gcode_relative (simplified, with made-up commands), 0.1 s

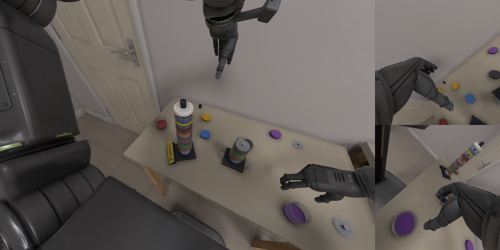R 337 -203 114, 1 0 -100, 0 100 0, 68, tips 13 -1 105, 20 80 105, 5 80 106, -9 34 55, -18 33 50. L 483 100 332, 0 0 -100, -100 -1 0, 81, tips 13 10 103, 18 -89 104, 3 -90 105, -11 -90 102, -24 -88 86. Base. Camera 123 34 489, 59 29 -75, 44 -90 0

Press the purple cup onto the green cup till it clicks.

T1 G91 G1 X-3.4 Y-7.2 Z-8.4 A0.0 B0.0 C0.0 S68.0
